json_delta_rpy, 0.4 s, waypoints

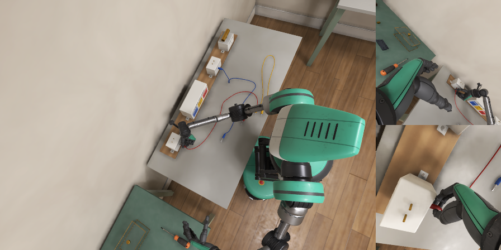R 629 -43 55, 35 65 -67, -41 -54 -73, 7, tips 15 37 123, 23 59 124, 6 59 124, -10 41 57, -21 41 52. L 478 362 360, 21 -91 -36, -92 -31 25, 96, tips 15 12 123, 21 -106 124, 4 -106 125, -13 -107 122, -28 -104 102. Base. Camera 312 214 1402, 21 -28 -94, -98 -6 -20

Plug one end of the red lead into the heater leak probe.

{"right": {"position": {"x": 8.1, "y": -5.7, "z": 1.9}, "grip": 0.00, "thumb": {"thumb_x": 7.0, "thumb_y": 42.5, "thumb_z": -25.6}, "index": {"index_x": -3.8, "index_y": -22.5, "index_z": -9.9}, "middle": {"middle_x": -1.0, "middle_y": -22.5, "middle_z": -12.2}, "ring": {"ring_x": -0.2, "ring_y": 2.2, "ring_z": -1.3}, "little": {"little_x": 0.4, "little_y": -0.1, "little_z": -0.1}}, "left": {"position": {"x": 0.2, "y": -0.2, "z": 0.0}}, "base": {"forward": -0.1, "left": 0.1, "turn_left": 0.0}}
